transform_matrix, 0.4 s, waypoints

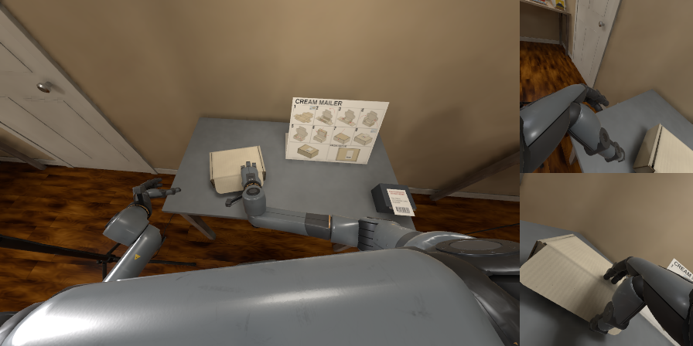R 503 8 862, 35 1 -94, 94 2 35, 78, tips 17 1 124, 28 93 125, 6 97 124, -17 92 121. L 450 306 951, 61 -51 -61, -50 -84 21, 83, tips 17 3 124, 28 -96 125, 6 -97 125, -17 -96 121. Base. Head -6 58. Camera 118 -7 1524, 53 -5 -85, -10 -99 0
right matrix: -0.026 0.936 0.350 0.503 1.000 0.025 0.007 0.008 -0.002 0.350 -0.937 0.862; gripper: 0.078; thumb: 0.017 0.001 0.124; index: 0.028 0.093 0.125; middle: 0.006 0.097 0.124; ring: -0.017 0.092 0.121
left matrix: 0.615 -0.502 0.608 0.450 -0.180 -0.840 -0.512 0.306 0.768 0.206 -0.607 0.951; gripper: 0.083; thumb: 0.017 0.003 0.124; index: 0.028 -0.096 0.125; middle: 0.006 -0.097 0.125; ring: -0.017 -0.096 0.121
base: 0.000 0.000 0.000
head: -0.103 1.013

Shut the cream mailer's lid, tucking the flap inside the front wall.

right matrix: -0.028 0.941 0.338 0.495 1.000 0.026 0.010 0.004 0.001 0.338 -0.941 0.874; gripper: 0.068; thumb: 0.017 0.002 0.124; index: 0.028 0.089 0.125; middle: 0.006 0.082 0.125
left matrix: 0.615 -0.502 0.608 0.451 -0.180 -0.840 -0.512 0.306 0.768 0.206 -0.607 0.952; thumb: 0.017 0.004 0.124; middle: 0.006 -0.096 0.125
head: -0.098 1.011
